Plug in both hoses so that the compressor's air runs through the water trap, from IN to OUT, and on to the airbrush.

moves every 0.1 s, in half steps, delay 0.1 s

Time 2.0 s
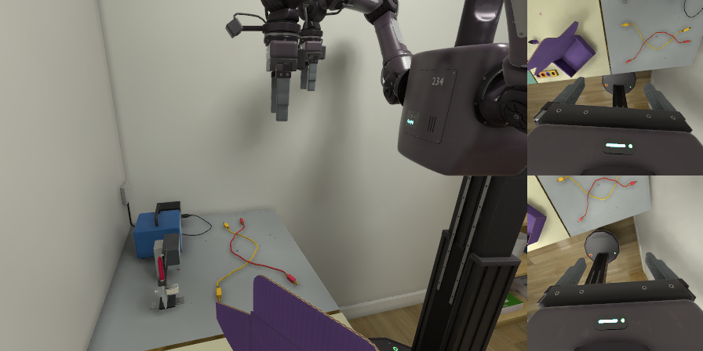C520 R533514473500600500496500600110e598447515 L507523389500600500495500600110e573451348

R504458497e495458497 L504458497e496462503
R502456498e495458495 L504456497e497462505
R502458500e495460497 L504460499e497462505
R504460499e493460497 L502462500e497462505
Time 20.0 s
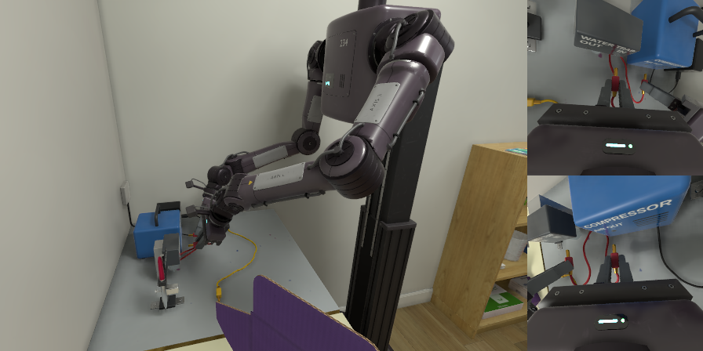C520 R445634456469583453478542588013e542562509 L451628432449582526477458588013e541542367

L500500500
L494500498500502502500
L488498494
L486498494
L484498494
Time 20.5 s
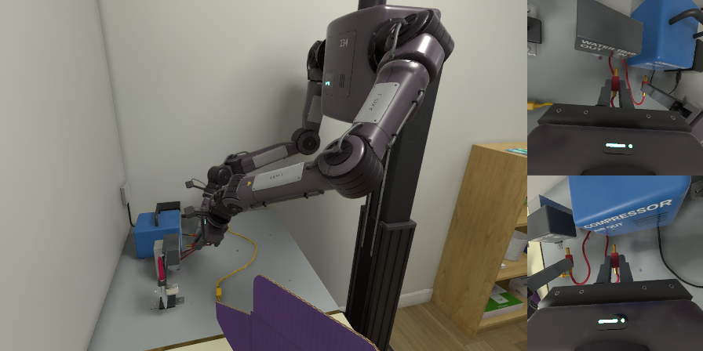C520 R445634456469583453478542588013e542562509 L450628432449582527478458588013e540542368

L482498496
L482498496
L482498496
L480498494
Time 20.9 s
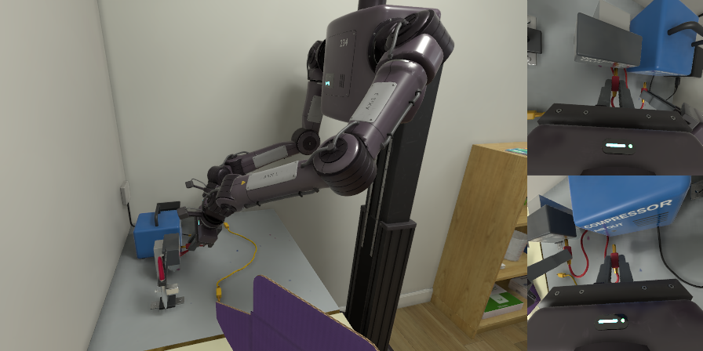C520 R445634456469583453478542588013e542562509 L445628430449582527478457588013e538541370

L474496492500500502500
L470494490498498504500
L468492488498496506500
L464490486
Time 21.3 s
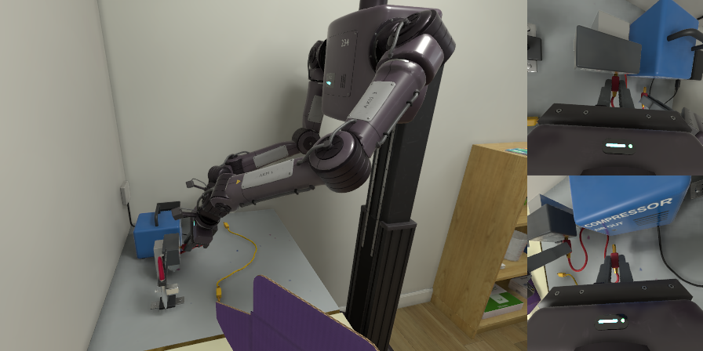C520 R445634456469583453478542588013e542562509 L443628430450582527479458588013e536541372

L464490486500496508500
L462488484
R498502500 L460488484
L460488484498494510500
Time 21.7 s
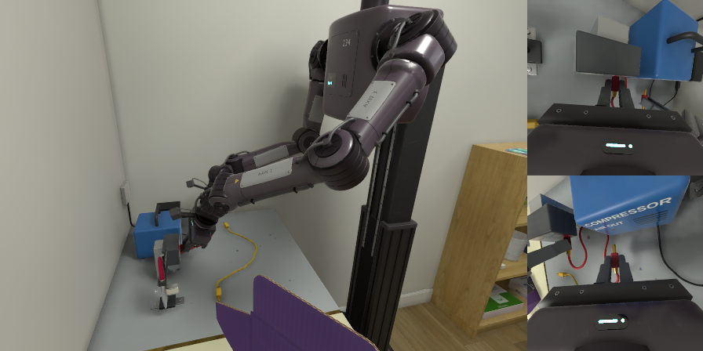C520 R445634456469582453478542588013e541562509 L442628429450582527479458588013e535541373

hold
hold
L472490488500496508500
L484494494500496506500e498496496
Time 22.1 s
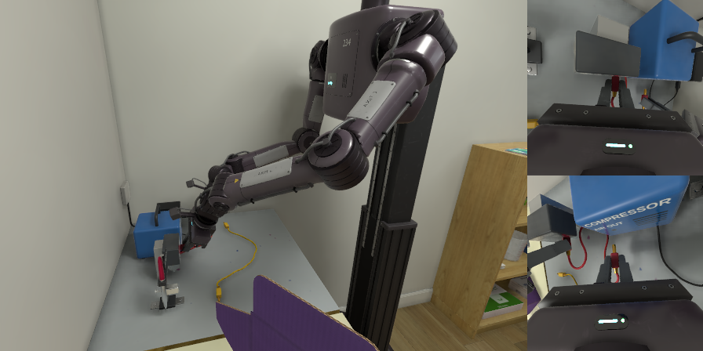C520 R445634456469582453478542588013e541562509 L442628429450582527479458588013e534541373

L498498498500498504500
L508500502500498502500
L510500504
hold
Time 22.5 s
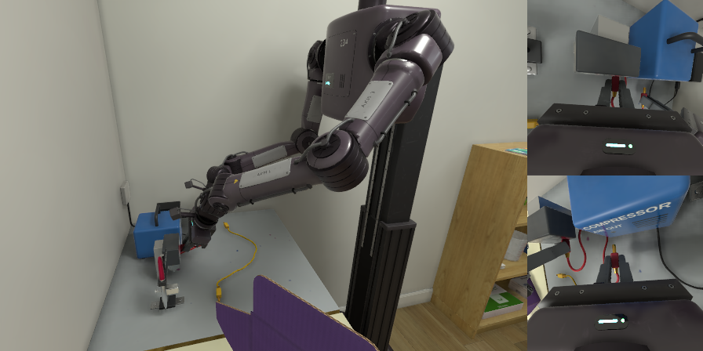C520 R444635456469583453478542588013e541562509 L442628430450582527478458588013e535541371

L510500504500500500500
hold
hold
L504498500500500500500
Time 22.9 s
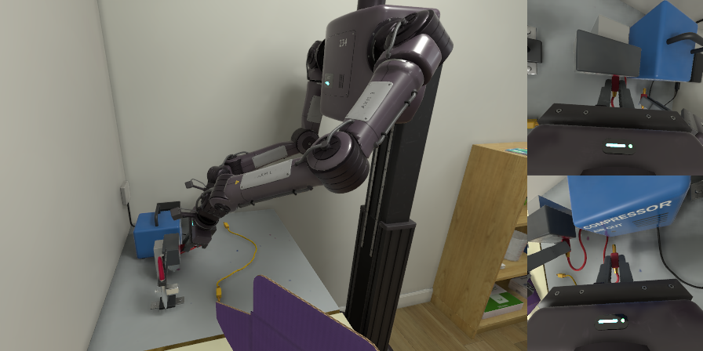C520 R444635456469583453478542588013e542562509 L442629430449582527478458588013e536541371

hold
hold
hold
L502498500
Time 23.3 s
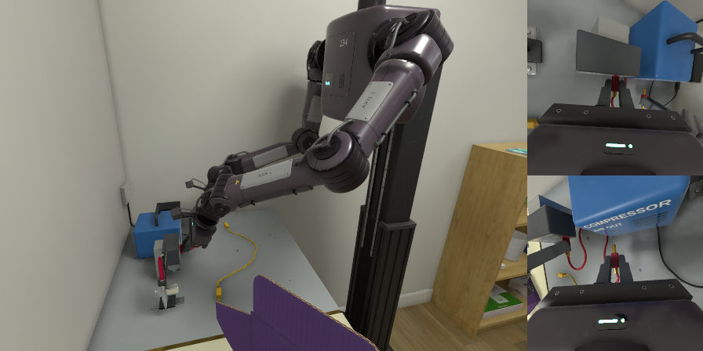C520 R445634456469583453478542588013e542562509 L442629430449582527478458588013e536541371

hold
hold
hold
L502498500500500500511
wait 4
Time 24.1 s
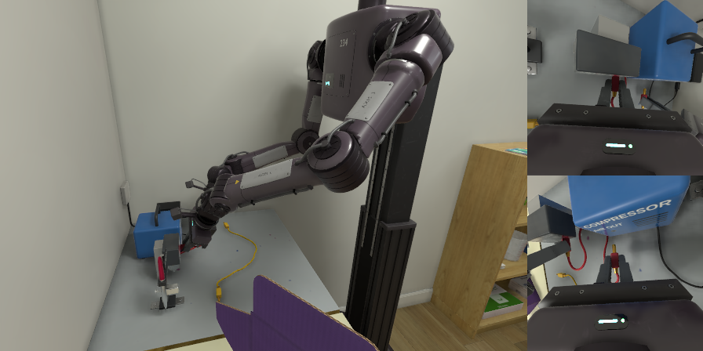C520 R445634456469583453478542588013e542562509 L442629430449582527478458588013e536541372

hold
hold
L510492500
L520480498
